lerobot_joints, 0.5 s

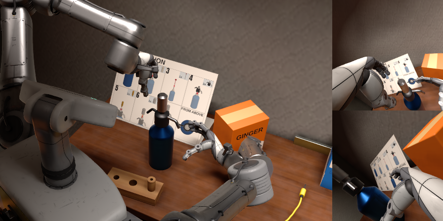R joints 80 13 -108 41 -143 -53 -39, 639 182 135, -59 79 -15, 80 60 0, 104, tips 6 -32 119, 25 134 120, 7 134 120, -11 135 116. L joints 130 78 -110 128 -107 80 -68, 531 255 397, 23 -2 -97, -81 -57 -17, 64, tips 12 -11 134, 26 -91 135, 7 -91 135, -11 -44 71. Torso joints 812. Base. Camera -215 -567 1212, 54 54 -64, 72 -69 3
{"right_j1.pos": 79.7, "right_j2.pos": 13.1, "right_j3.pos": -108.1, "right_j4.pos": 40.5, "right_j5.pos": -143.3, "right_j6.pos": -52.6, "right_j7.pos": -39.4, "right_grip.pos": 100, "right_thumb_x.pos": 6.4, "right_thumb_y.pos": -32.1, "right_thumb_z.pos": 119.4, "right_index_x.pos": 25.2, "right_index_y.pos": 134.2, "right_index_z.pos": 119.8, "right_middle_x.pos": 7.0, "right_middle_y.pos": 134.3, "right_middle_z.pos": 120.1, "right_ring_x.pos": -11.2, "right_ring_y.pos": 135.4, "right_ring_z.pos": 115.9, "left_j1.pos": 129.8, "left_j2.pos": 77.7, "left_j3.pos": -109.6, "left_j4.pos": 128.2, "left_j5.pos": -107.1, "left_j6.pos": 80.0, "left_j7.pos": -68.0, "left_grip.pos": 62, "left_thumb_x.pos": 12.0, "left_thumb_y.pos": -10.6, "left_thumb_z.pos": 133.9, "left_index_x.pos": 25.8, "left_index_y.pos": -91.2, "left_index_z.pos": 135.5, "left_middle_x.pos": 6.8, "left_middle_y.pos": -90.9, "left_middle_z.pos": 135.1, "left_ring_x.pos": -10.7, "left_ring_y.pos": -43.9, "left_ring_z.pos": 70.8, "t1.pos": 811.7, "forward.pos": 0.0, "left.pos": 0.0, "turn_left.pos": 0.0}

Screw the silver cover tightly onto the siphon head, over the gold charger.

{"done": true}
